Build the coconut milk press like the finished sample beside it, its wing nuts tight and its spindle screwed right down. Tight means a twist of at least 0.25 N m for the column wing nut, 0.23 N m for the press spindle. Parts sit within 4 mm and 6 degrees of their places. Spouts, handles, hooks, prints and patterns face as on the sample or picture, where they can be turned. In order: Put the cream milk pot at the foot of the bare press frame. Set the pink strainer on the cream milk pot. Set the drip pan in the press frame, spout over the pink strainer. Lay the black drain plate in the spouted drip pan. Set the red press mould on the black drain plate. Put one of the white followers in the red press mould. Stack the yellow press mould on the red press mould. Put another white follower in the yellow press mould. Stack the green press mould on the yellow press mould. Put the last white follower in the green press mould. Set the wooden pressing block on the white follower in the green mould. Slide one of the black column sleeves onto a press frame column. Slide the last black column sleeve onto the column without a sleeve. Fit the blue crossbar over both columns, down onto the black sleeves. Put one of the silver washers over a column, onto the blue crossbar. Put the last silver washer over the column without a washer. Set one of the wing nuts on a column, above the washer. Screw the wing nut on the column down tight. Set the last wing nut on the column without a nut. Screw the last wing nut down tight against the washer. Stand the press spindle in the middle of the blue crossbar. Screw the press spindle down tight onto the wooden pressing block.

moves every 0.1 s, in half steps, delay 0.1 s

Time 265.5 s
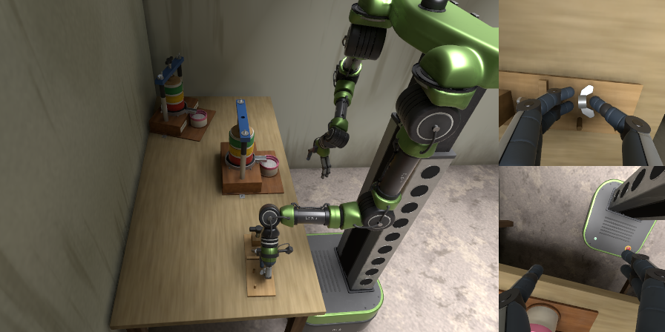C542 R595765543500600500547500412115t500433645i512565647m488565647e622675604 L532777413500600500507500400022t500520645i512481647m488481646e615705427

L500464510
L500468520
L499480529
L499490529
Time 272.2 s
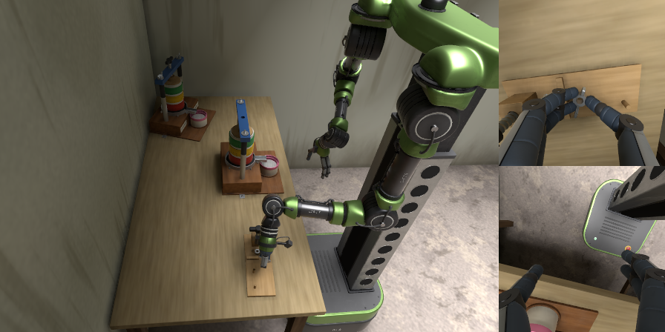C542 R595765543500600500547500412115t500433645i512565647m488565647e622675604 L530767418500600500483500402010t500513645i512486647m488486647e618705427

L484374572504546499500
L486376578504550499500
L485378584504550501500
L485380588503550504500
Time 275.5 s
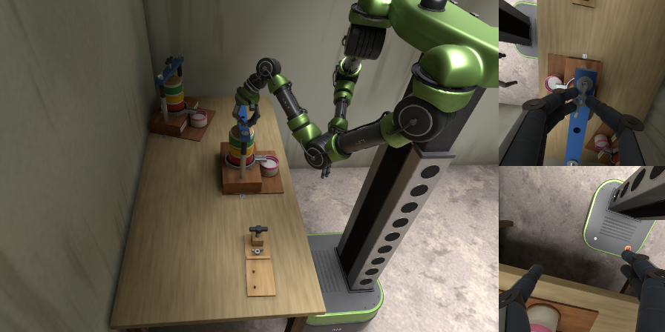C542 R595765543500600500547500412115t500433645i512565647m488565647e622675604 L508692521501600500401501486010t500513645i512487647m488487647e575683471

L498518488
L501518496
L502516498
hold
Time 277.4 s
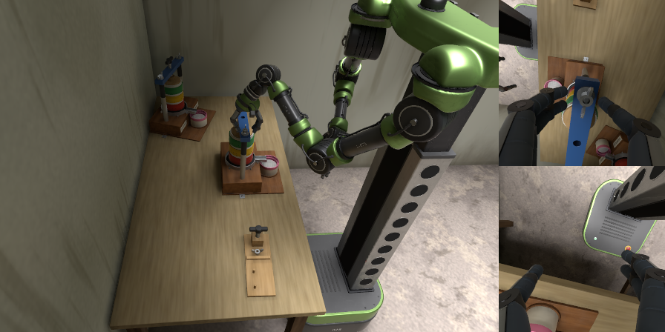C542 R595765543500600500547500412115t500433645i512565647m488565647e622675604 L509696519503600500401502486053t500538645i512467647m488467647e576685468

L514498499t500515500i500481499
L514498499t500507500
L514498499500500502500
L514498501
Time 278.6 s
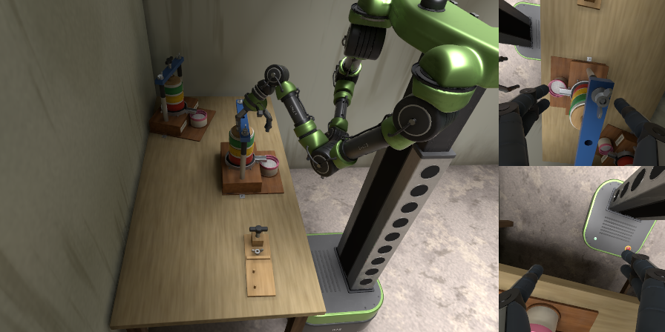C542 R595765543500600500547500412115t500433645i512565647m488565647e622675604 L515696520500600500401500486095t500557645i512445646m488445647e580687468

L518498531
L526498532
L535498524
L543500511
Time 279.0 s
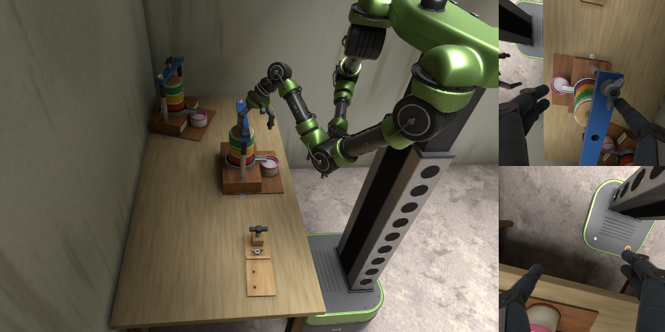C542 R595765543500600500547500412115t500433645i512565647m488565647e622675604 L518696524500600500401500486095t500557645i512445646m488445647e581687470

L546500496
L545500482t500497500
L535500469t500496501
L523500457t500495501
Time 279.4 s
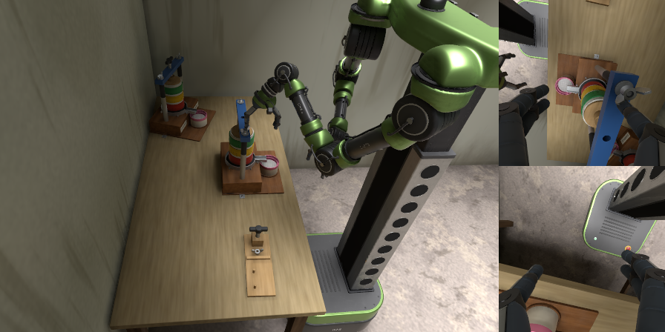C542 R595765543500600500547500412115t500433645i512565647m488565647e622675604 L524696524500600500401500486098t500560645i512445646m488445647e585688470

L507500450t500495501
L491500451
L474500460
L462500472t500501500
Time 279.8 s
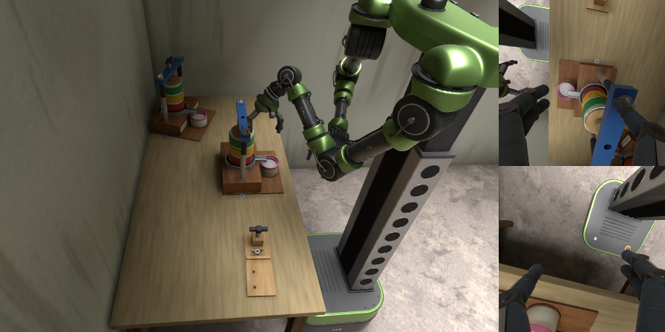C542 R595765543500600500547500412115t500433645i512565647m488565647e622675604 L526696518500600500401500486092t500554646i512445646m488445647e586691466

L457500489
L456500506t500504499
L463498521t500505499
L471498534t500507499
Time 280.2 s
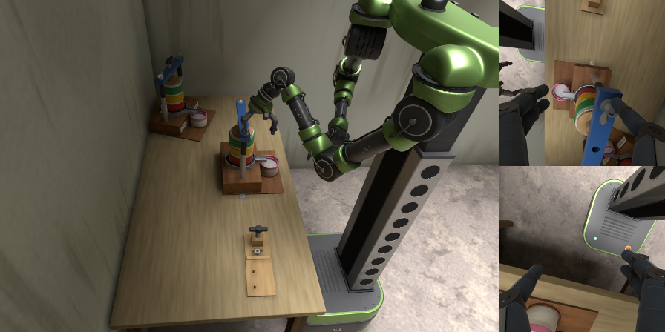C542 R595765543500600500547500412115t500433645i512565647m488565647e622675604 L519696516500600500401500485090t500552646i512445646m488445647e584690465

L487498543
L504498546t500505499
L522498541
L534498530t500501500
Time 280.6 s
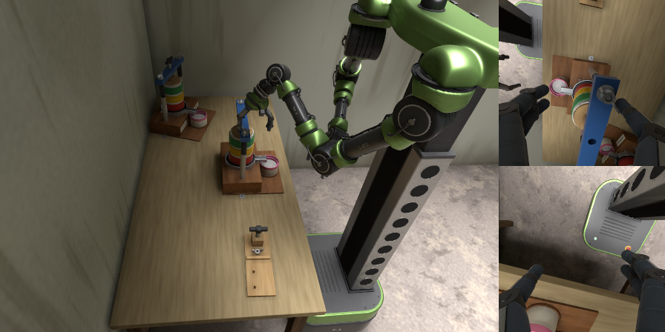C542 R595765543500600500547500412115t500433645i512565647m488565647e622675604 L517696522500600500401500485098t500560645i512445646m488445647e581687469

L543498515t500498500
L546500498t500497501
L544500484t500495501
L537500469t500494501
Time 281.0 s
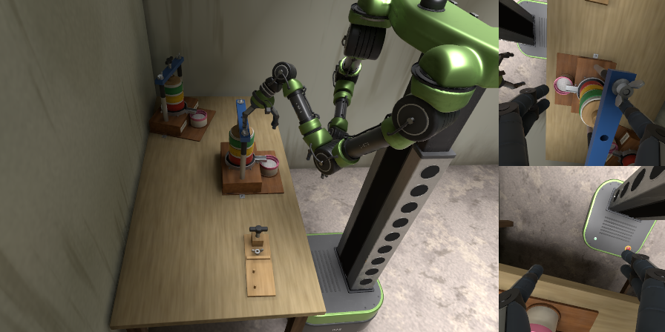C542 R595765543500600500547500412115t500433645i512565647m488565647e622675604 L523696525500600500401500485101t500562644i512445646m488445647e584688470

L525500459t500493501
L509500450t500493501
L491500451t500496501
L476500458
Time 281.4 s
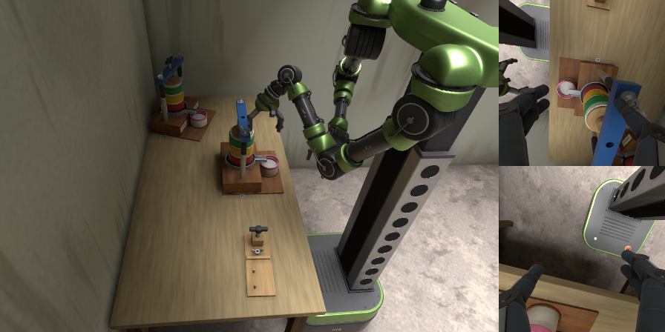C542 R595765543500600500547500412115t500433645i512565647m488565647e622675604 L526696520500600500401500487093t500555645i512445646m488445647e587691467

L464500472
L457500487t500502500
L458500504t500504500
L460500517t500505499
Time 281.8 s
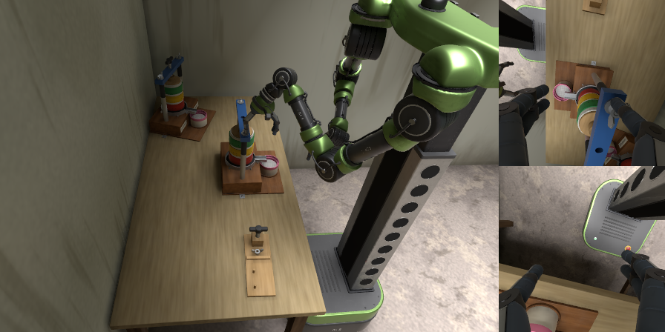C542 R595765543500600500547500412115t500433645i512565647m488565647e622675604 L521696516500600500401500486090t500551646i512445646m488445647e585691465

L471500532t500507499
L483500544t500507499
L502498546
L518498542
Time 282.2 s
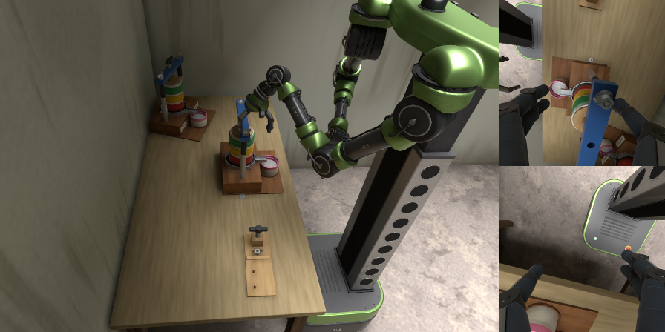C542 R595765543500600500547500412115t500433645i512565647m488565647e622675604 L517697520500600500401500485096t500558646i512445646m488445647e582688468

L532498531
L544498517
L540498507t500498500
L529498501t500496500
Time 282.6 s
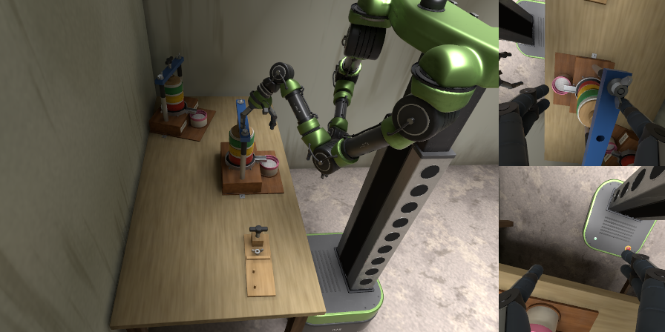C542 R595765543500600500547500412115t500433645i512565647m488565647e622675604 L521697525500600500401500485100t500562645i512445646m488445647e583687470

L516498499t500494500
Lt500494501
Lt500494501
Lt500494501
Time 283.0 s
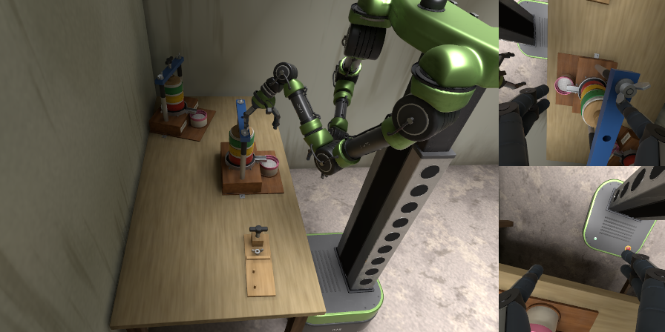C542 R595765543500600500547500412115t500433645i512565647m488565647e622675604 L523697525500600500401500486098t500559645i512445646m488445647e584688470

hold
Lt500495501
hold
L505500495t500496501
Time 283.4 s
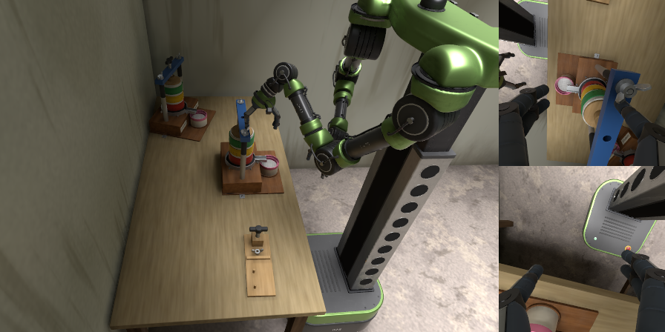C542 R595765543500600500547500412115t500433645i512565647m488565647e622675604 L523697525500600500401500486095t500556645i512445646m488445647e584688470

L516500487
L524500475
L524498465
L517498456
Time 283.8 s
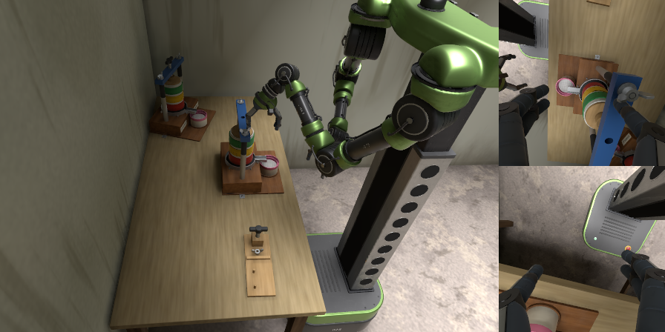C542 R595765543500600500547500412115t500433645i512565647m488565647e622675604 L525697524500600500401500486094t500555646i512445646m488445647e585689469

L500498455
L486500458t500499500
L472500467t500501500
L463500476t500503500
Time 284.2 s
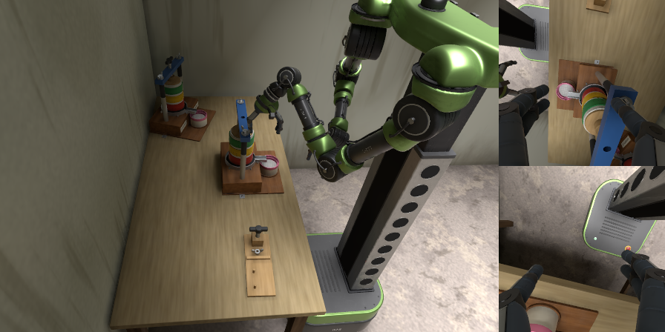C542 R595765543500600500547500412115t500433645i512565647m488565647e622675604 L525697517500600500401500486090t500552646i512445646m488445647e587691465

L458500491t500504499
L459500507t500505499
L465498522t500506499
L474498535t500507499
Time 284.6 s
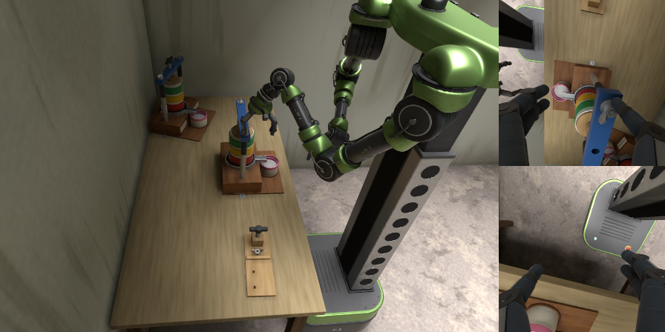C542 R595765543500600500547500412115t500433645i512565647m488565647e622675604 L519697516500600500401500486091t500553646i512445646m488445647e584690465

L489498543t500506499
L504498546
L522498541t500503500
L534498530t500501500
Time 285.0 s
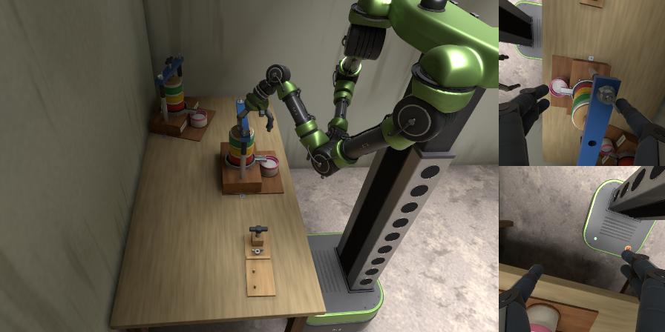C542 R595765543500600500547500412115t500433645i512565647m488565647e622675604 L517697522500600500401500485098t500560645i512445646m488445647e581687469

L543498515t500499500
L545498500t500497500
L544498484t500495501
L538500473t500493501
